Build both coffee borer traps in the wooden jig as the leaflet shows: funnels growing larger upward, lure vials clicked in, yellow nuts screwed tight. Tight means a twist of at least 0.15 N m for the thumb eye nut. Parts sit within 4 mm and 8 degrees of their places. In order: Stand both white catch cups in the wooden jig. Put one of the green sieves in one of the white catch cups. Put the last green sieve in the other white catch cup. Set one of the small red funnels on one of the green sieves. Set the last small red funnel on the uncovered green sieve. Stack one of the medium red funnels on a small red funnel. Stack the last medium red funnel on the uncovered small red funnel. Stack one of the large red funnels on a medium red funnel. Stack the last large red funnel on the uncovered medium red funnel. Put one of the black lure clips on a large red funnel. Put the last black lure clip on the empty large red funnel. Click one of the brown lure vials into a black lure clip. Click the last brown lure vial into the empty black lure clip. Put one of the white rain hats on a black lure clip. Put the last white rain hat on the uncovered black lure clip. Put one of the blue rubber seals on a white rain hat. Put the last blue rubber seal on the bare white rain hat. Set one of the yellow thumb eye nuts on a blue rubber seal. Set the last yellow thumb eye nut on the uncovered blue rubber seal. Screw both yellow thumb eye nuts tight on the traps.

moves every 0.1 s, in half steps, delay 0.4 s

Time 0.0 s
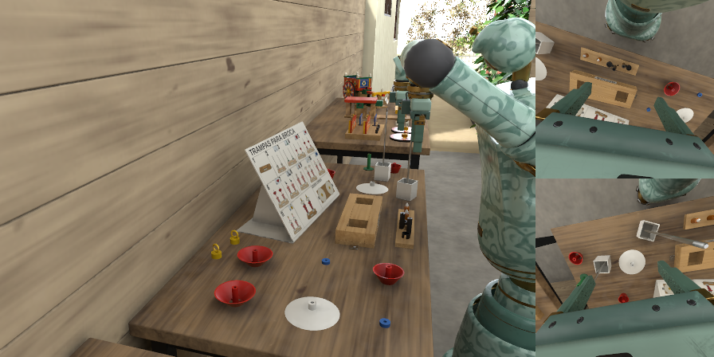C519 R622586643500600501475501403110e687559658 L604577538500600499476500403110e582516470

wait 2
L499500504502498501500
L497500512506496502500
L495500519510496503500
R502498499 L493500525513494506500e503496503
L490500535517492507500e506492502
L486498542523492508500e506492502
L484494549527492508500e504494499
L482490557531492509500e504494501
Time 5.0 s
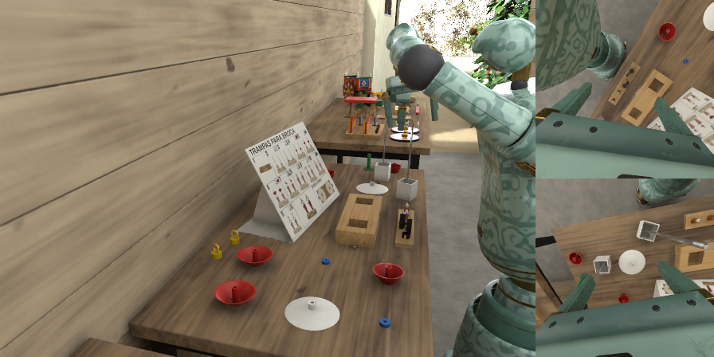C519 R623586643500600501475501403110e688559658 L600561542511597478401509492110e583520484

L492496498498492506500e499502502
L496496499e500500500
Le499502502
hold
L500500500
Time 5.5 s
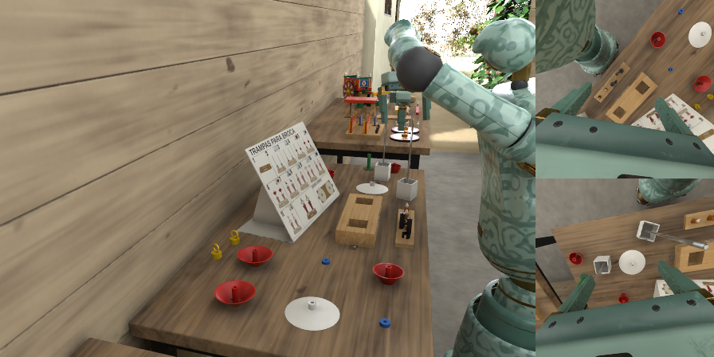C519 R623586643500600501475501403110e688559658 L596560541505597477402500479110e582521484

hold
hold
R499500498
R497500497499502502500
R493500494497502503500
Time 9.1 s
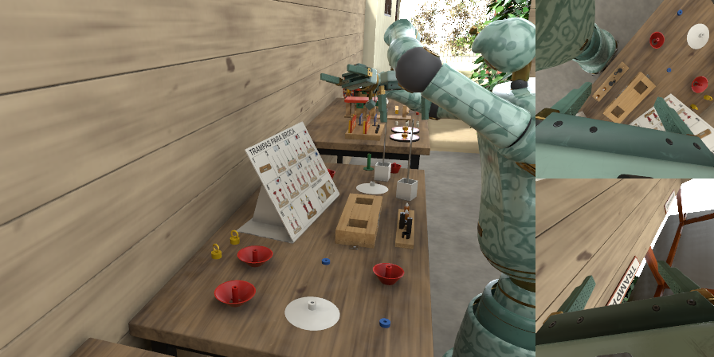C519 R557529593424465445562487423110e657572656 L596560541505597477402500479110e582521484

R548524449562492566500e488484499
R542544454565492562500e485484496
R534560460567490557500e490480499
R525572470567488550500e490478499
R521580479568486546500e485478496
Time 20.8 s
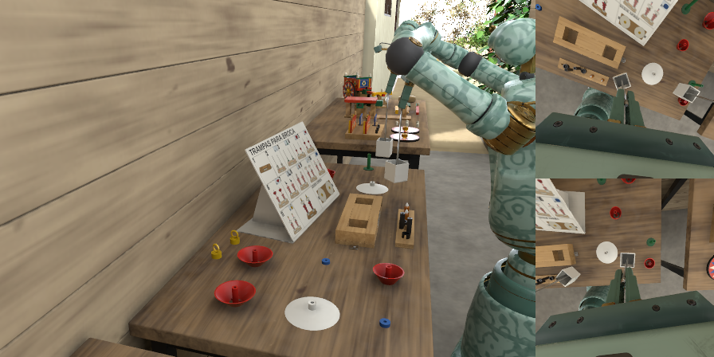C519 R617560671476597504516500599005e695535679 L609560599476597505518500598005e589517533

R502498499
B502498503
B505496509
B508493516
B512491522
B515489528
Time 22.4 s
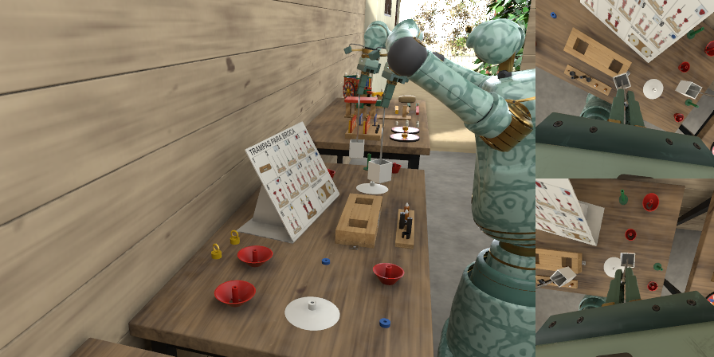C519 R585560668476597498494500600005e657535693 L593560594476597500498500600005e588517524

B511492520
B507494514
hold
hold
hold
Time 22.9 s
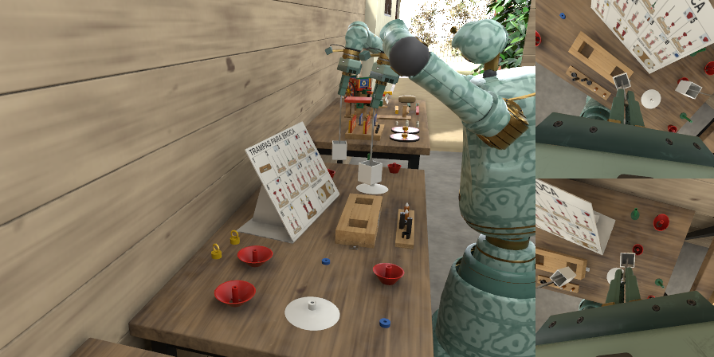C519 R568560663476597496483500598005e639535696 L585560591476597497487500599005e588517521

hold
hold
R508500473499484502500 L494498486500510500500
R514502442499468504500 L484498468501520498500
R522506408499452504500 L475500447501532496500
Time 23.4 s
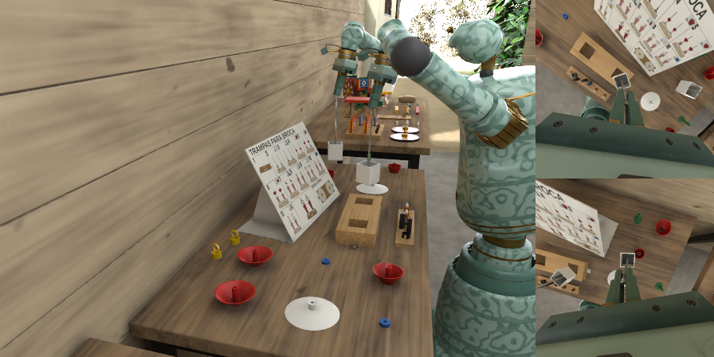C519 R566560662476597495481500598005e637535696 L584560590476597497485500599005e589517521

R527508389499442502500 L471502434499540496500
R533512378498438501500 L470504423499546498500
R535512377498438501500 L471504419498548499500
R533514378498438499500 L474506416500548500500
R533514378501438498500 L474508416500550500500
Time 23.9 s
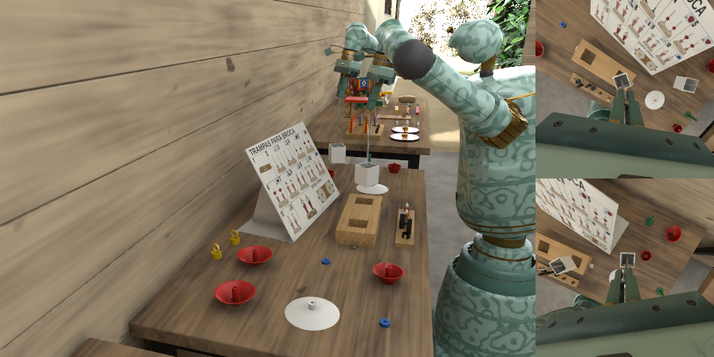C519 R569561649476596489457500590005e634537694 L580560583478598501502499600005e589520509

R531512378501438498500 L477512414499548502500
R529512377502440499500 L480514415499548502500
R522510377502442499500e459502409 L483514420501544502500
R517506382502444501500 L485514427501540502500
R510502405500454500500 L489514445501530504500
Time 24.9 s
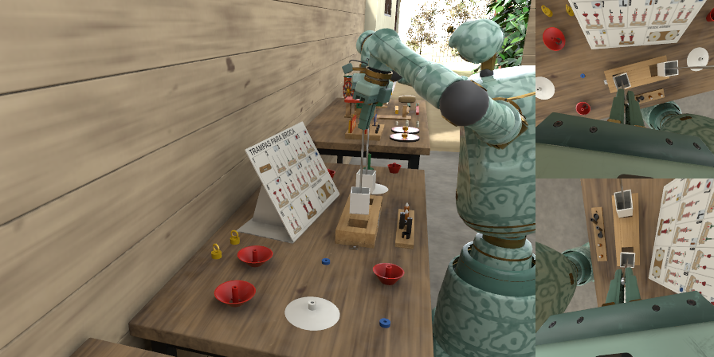C519 R582567589499597476400501508005e617536659 L569566544484597518573500569005e605539472

R502498501
hold
hold
R495516505500502500500 L501518504499502502500
R492534506 L500536506
R492534506 L501534504500502500500
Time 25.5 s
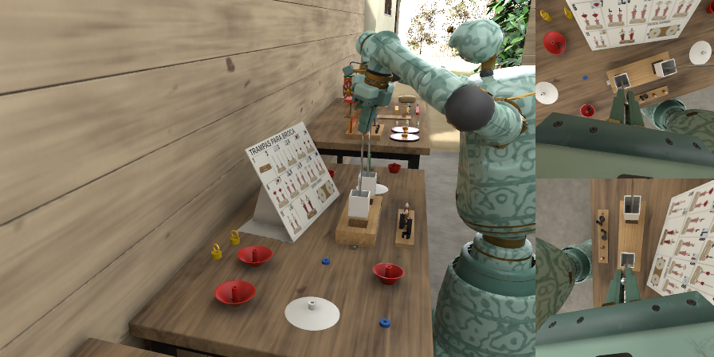C519 R581566586499597476400500503005e617536658 L569566543484597519575499567005e605539471

R497520503 L501522502
R502512501 L504514501
R502512501 L502512501
R502514501 L500512500
R502512501 L501512498
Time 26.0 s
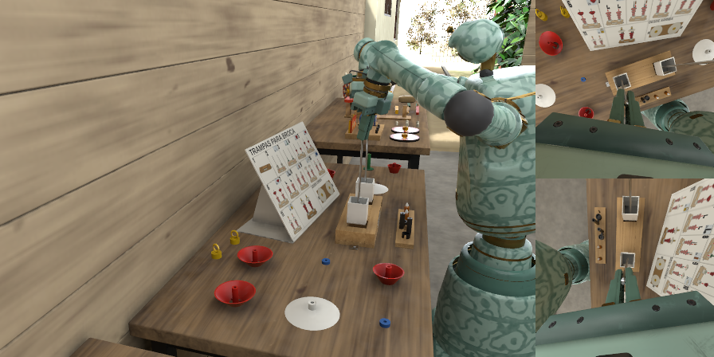C519 R580573587499597476400500504005e616540659 L568573544484597519575500566005e605542470

R502506501 L502508499
hold
L502498501
hold
hold
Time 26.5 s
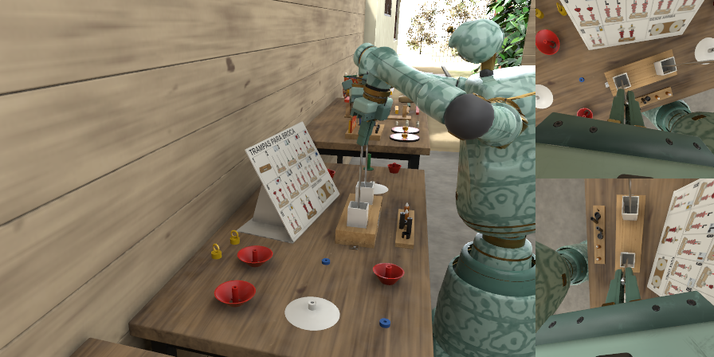C519 R580576587499597476400500504005e616542660 L569576543484597519575500566005e605543470

hold
R501498498
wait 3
R502514501 L500514500
R502530501 L500530500
R500532500 L502532501
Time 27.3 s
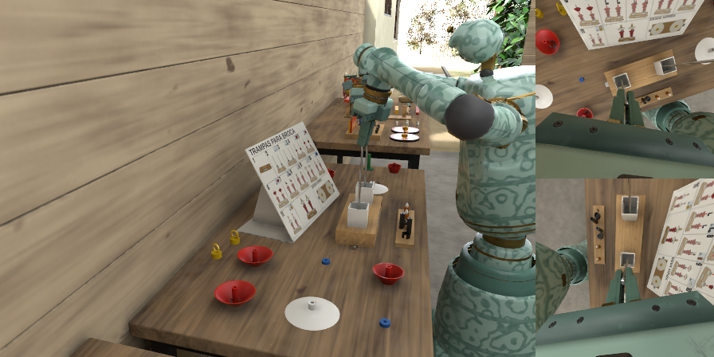C519 R580576587499597476400500504005e616542660 L569576544484597519575500566005e605543470

R500522500 L502522501
R502510499 L502510499
hold
hold
R500500500
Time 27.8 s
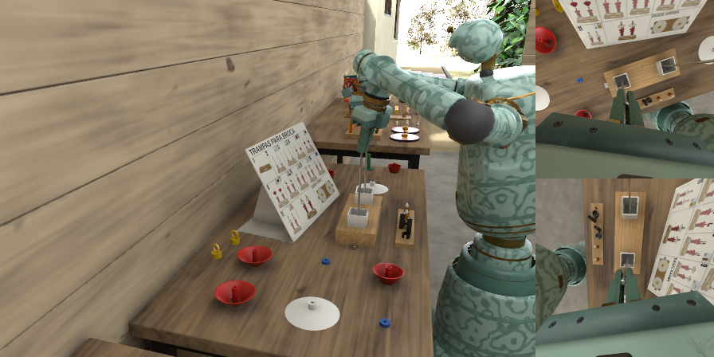C519 R580581587499597476400500504005e615545660 L568582544484597519575500566005e605546469

L500498500
hold
hold
hold
R502500501500500500519 L502500501500500500519
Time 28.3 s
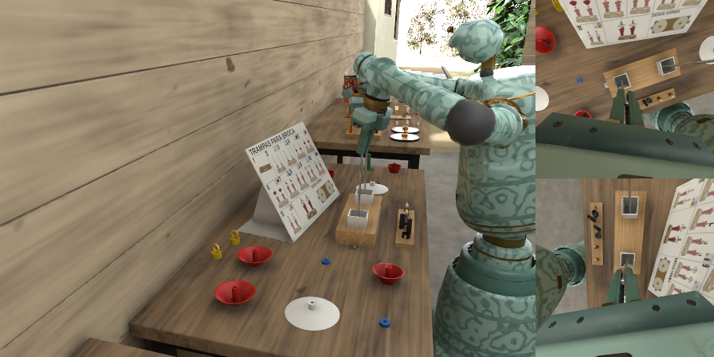C519 R580582587499597476400500504005e615546661 L569582544484597519575500566005e605546469

hold
hold
hold
hold
hold
R501476498 L502478501
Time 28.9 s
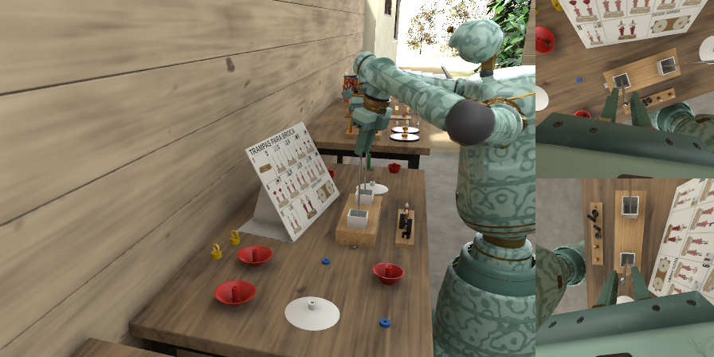C519 R580582587499597476400500504024e615546661 L569582544484597519575499566024e605546469

R501452498 L502458501
R502434501 L502442499
R501434502 L502440501
R498444508500502500500 L499440502
R493462519500504500500 L498448506
R481484546500512500500 L495460526
R468502576500520500520 L488472551
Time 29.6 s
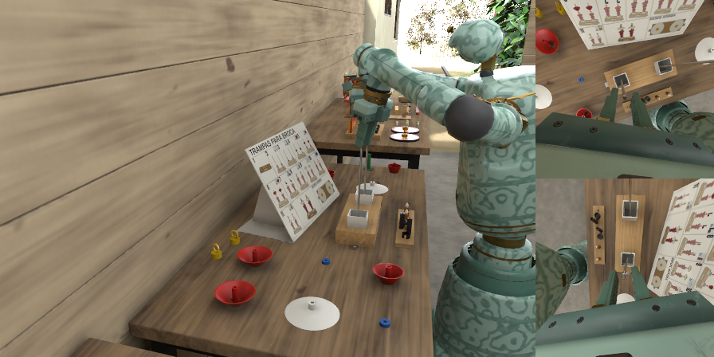C519 R580572587499597476400500504024e616538659 L569573543484597519575499566024e605542471

R457516600500526500500 L481480576
R452524609500530500500 L475480587
R450532609498534501500 L479484575
R449536606498536501500 L484488556e478474548
R450544602497536503500 L492494529
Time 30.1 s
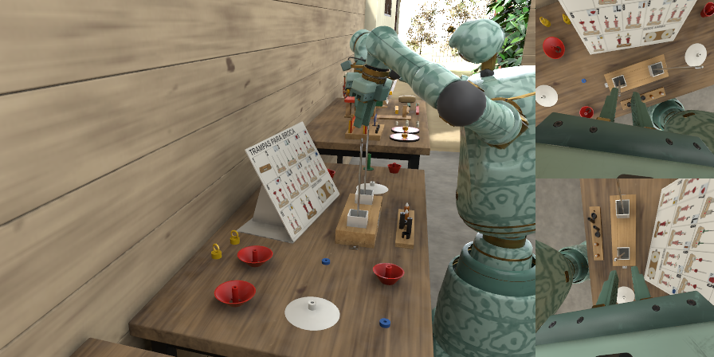C519 R575566599497597476401500515041e619536667 L567563550484597519575500566024e599534480

R449548600495538503500
R447556597493540504500e517556549
R447560593492542506500
R446566589491544510500
R445568584488544511500
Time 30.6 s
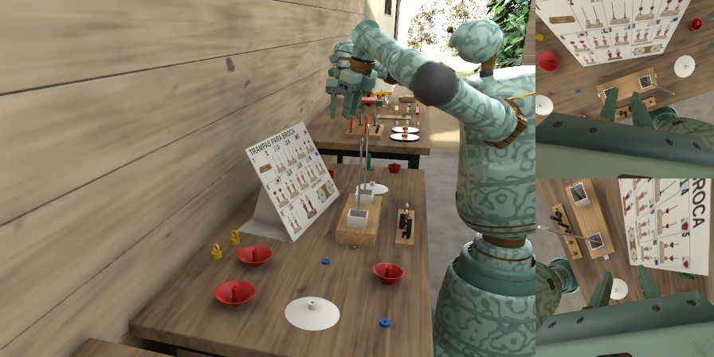C519 R561576627488596476410500544044e624544683 L562560565485597518575500566024e593529490

R443574577487546515500
R439578574486546519500
R435578569487546523500
R431576566487544525500
R428572565487540530500
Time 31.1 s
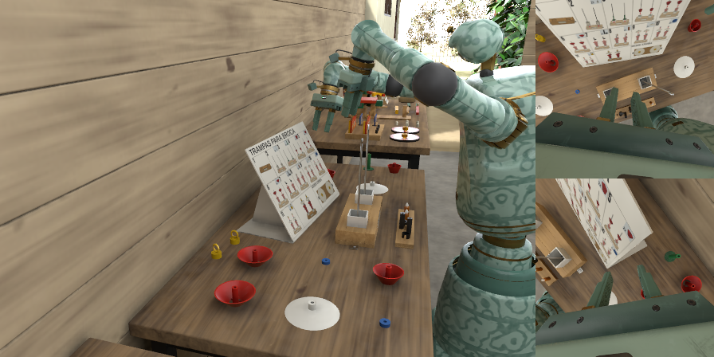C519 R547594650472593475434501575044e628560692 L562560565484597519575500566024e593529490

R426564562489536530500
R435546552492528527500
R450528536494520521500
R474510520498510514500
hold
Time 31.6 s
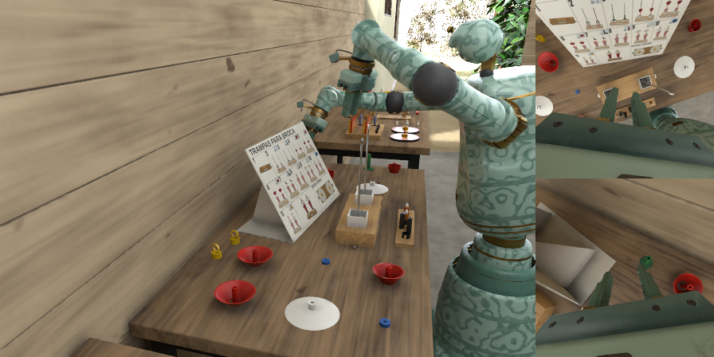C519 R530614669445581480467500594044e630578692 L562560565484597519575500566024e593529490

R499496498
hold
hold
hold
hold
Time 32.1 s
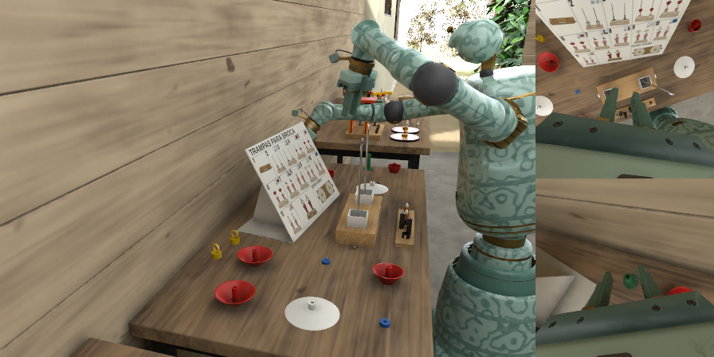C519 R521620676434573485478500598044e629582689 L562560565484597519575500566024e593529490

R501518498500500500488
R499538496
R497548497500502500500
R492544498
R493538496
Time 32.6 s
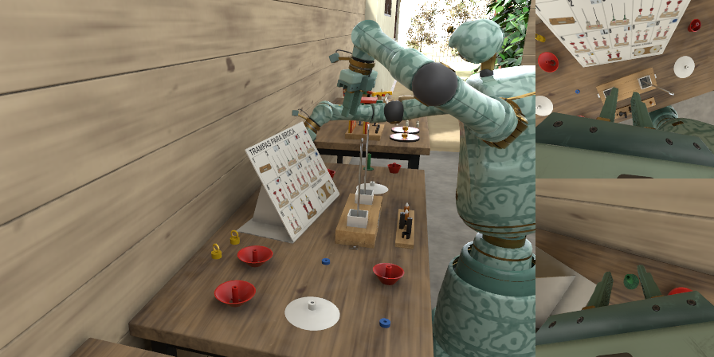C519 R521621675433573485478500598033e629582689 L562560565484597519575500566024e593529490

R495526496
R496514499
hold
hold
R502498499500500500478
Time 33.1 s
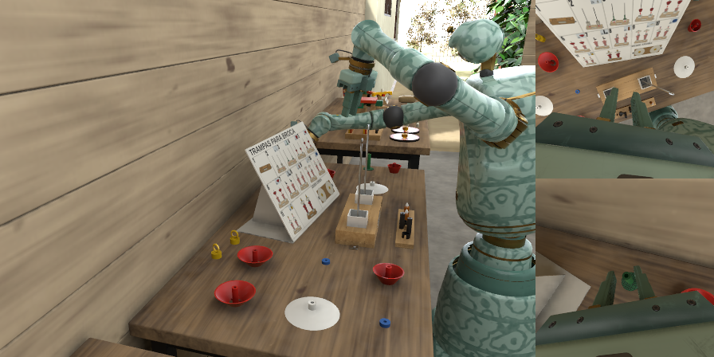C519 R519632674434573485479500598032e628587684 L562560565484597519575500566024e593529490

hold
R500498500
hold
hold
hold
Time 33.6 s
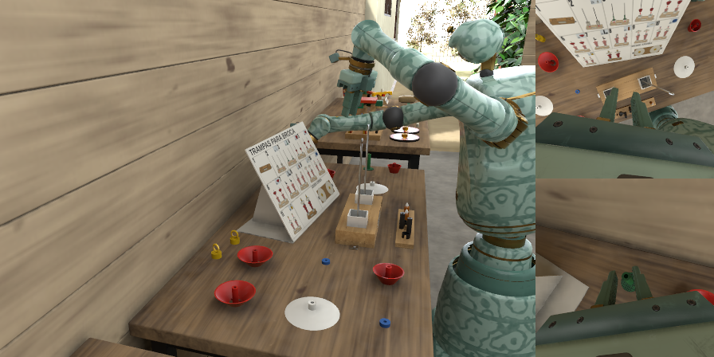C519 R519632674434573486479500598013e628587684 L562560565484597519575500566024e593529490

R502478501
R504458501500498500500
R515446506499488502500
R527444514499474504500
R545432519499458502500
R555418520500446500500
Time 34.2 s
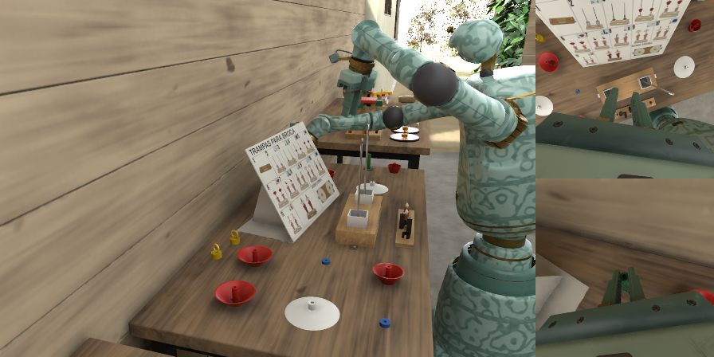C519 R519630675433573486479500598013e628585685 L562560565484597519575500566024e593529490

R556410516498442499500
R550412514499444498500
R536428512501454498500
R524448509501466498500
R513474506500482500500
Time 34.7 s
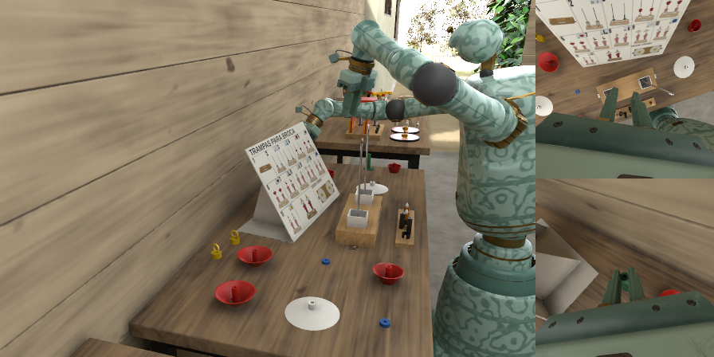C519 R529613679440573465449499586013e633577696 L562560565484597519575500566024e593529490

R505488504500492500500
hold
L502498501
hold
B495495500
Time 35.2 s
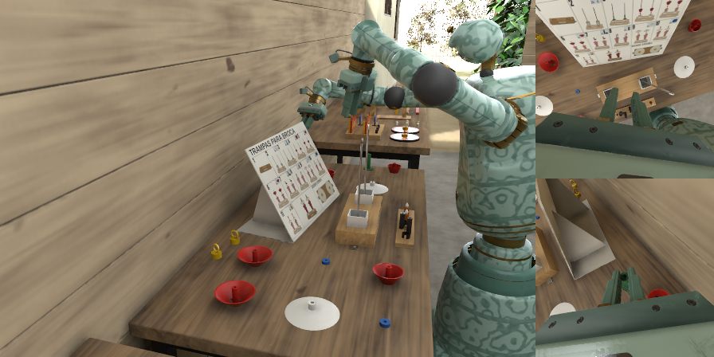C519 R535599681454573449426500567013e631568695 L562560565484597519575500566024e593529490

B487486501
B478476501
B471469501
B467465501
B466464502
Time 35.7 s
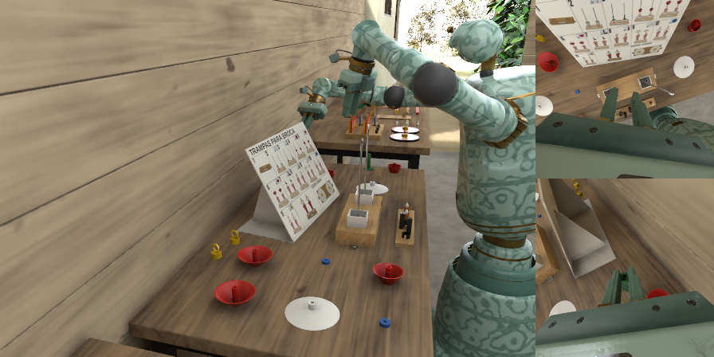C519 R536600682455573449425501566013e633568696 L563560565485597519575499566024e596529491

B469466502
B474473501
B482481500
B491491500
L497502497500500500500
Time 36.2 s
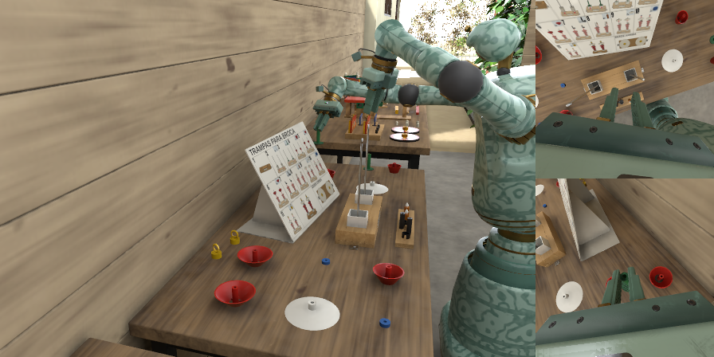C519 R557599692455573448425500566013e653568708 L584560576484597518575500566024e617529502

hold
hold
hold
hold
hold
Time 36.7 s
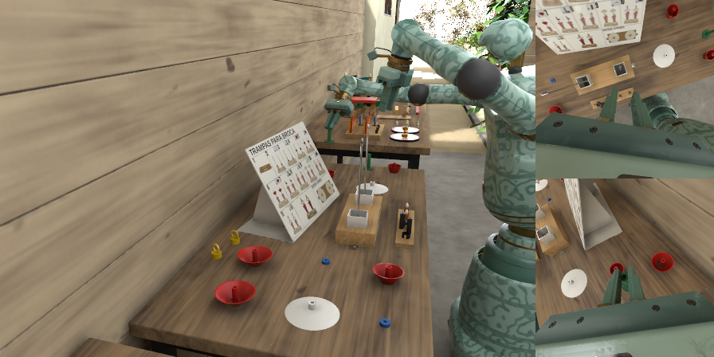C519 R564599696455573448425500566013e659568711 L592560580484597518575500566024e623529505

L505512526502504501500
L509528557503508503509
L513544587505512505500
L516552604507516506511
L518558613509518507500
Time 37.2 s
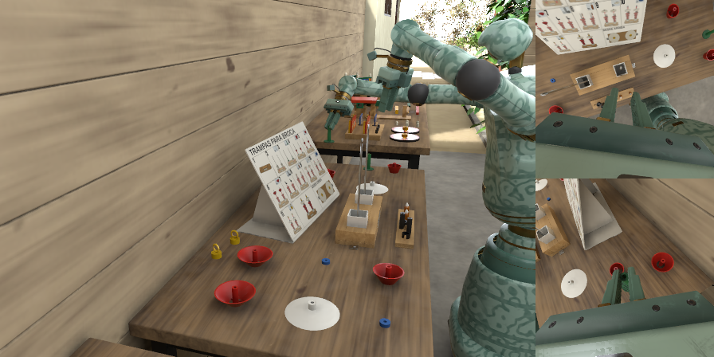C519 R564599696455573448425500566013e659568711 L592560581484597519575500566024e623529506

L519560618510520507500
L519558618513520506500
L520558618515522506500
L520558618514522508500
L519556618516520509500
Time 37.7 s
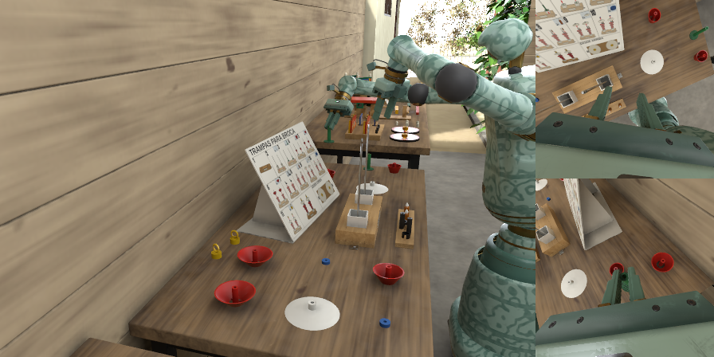C519 R564599696455573449425500566013e659568711 L595573605482595525583501556044e613534523

L519556618517520507500
L519558618519520507500
L520558618521518508500
L520556618521516508500
L523554617523516507500
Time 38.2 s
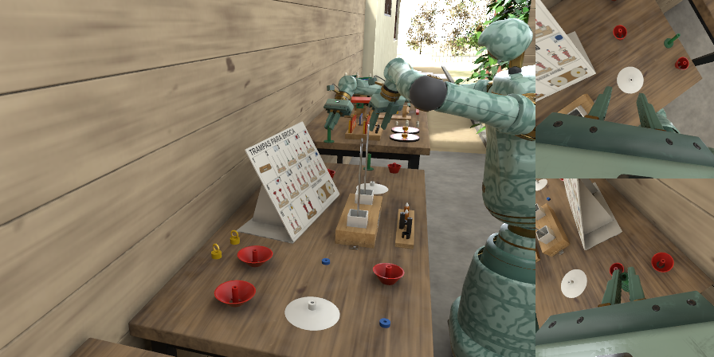C519 R564599696455573449425500566013e659568711 L600588636483591539592500540044e606544544

L523554617525514507500
L524554615527510508500
L525554615527508508500
L528554614529504508500
L527550610529502508500
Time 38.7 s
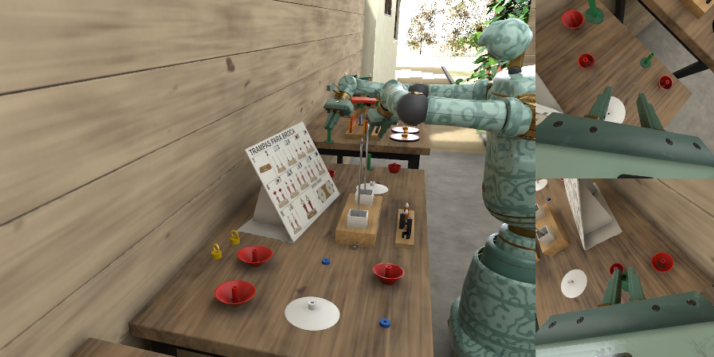C519 R564599696455573449425500566013e659568711 L605603666486581556597499525044e607560565

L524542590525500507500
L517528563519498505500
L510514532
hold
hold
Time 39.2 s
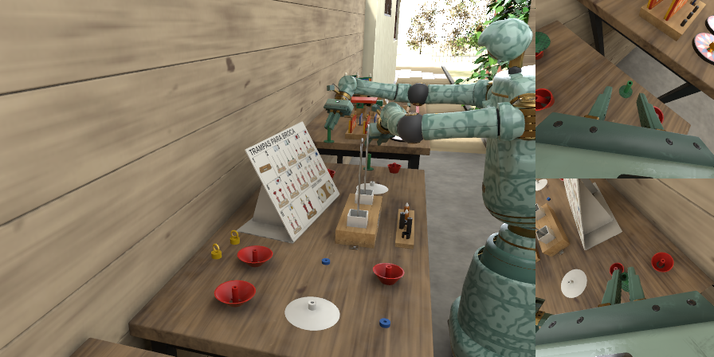C519 R564599696455573449425500566013e659568711 L611617696485565574598500520044e617578584

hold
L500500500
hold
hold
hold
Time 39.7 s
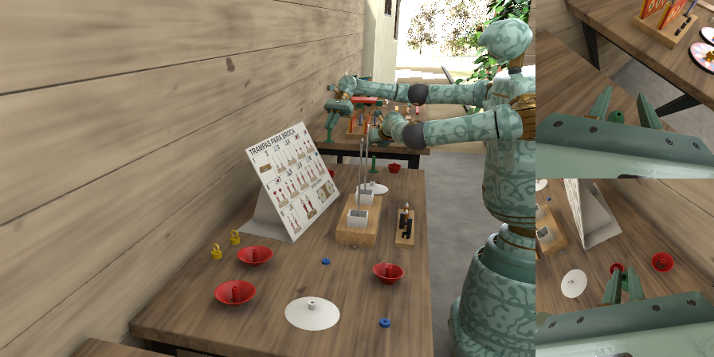C519 R564599696455573448425500566013e659568711 L613619702483560578598500521044e620581587

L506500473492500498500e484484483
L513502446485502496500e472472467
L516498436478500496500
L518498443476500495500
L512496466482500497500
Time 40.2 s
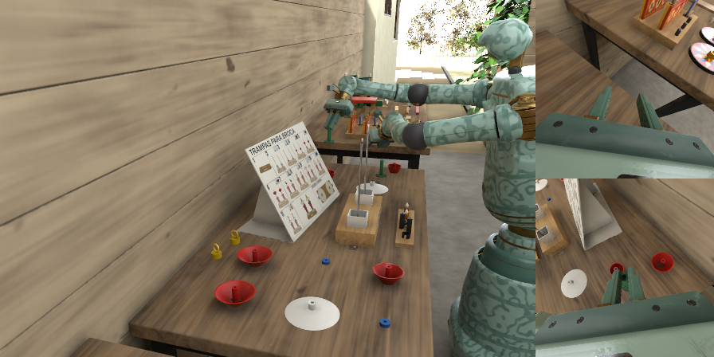C519 R564599696455573448425500566013e659568711 L613620702483561578598500521044e619580586

L506498487492500498500
hold
L501500498
hold
hold
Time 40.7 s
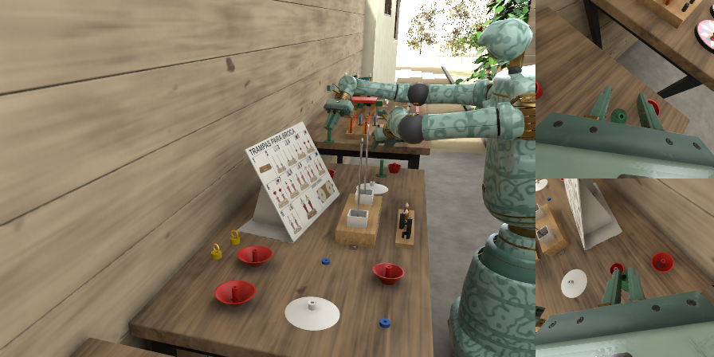C519 R564599696455573448425500566013e659568711 L616620689485573567598500521044e614573581

hold
L511496476
L519498454500500500493
L519508454
L513524470498500499488
L506540493
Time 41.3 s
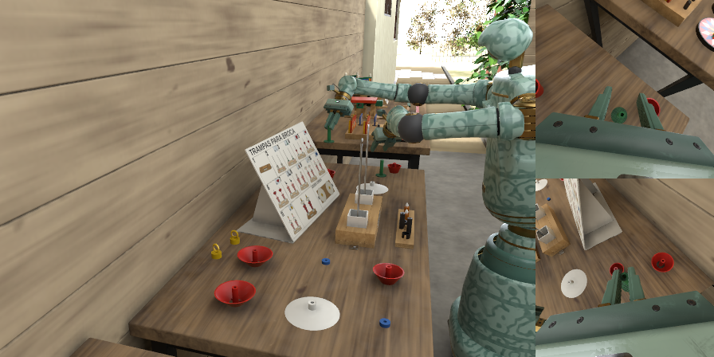C519 R564599697455573448425500566013e659568711 L617620688486573567598500521044e613573580

L502550507
L501546511
L500534508
L499518504
hold
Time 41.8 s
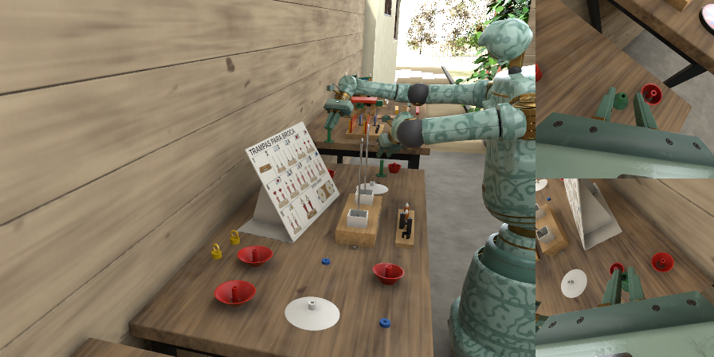C519 R564599696455573448425500566013e659568711 L619627682486574566598500521032e612578575

hold
L502498501500500500477
hold
hold
hold
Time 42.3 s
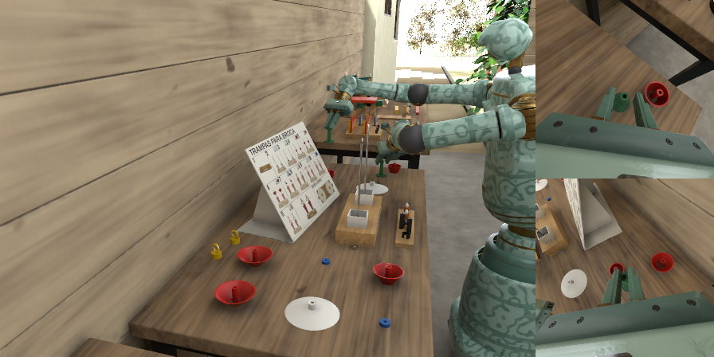C519 R564599696455573448425500566013e659568711 L619632683486574566598500521032e614581576

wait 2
R500490485499500502500 L501474498502500501507
R500482471498500501500 L500450494
R500470454497498503500 L493434473
R500464442495498505500 L489434451
R503460432495498505500 L482432424
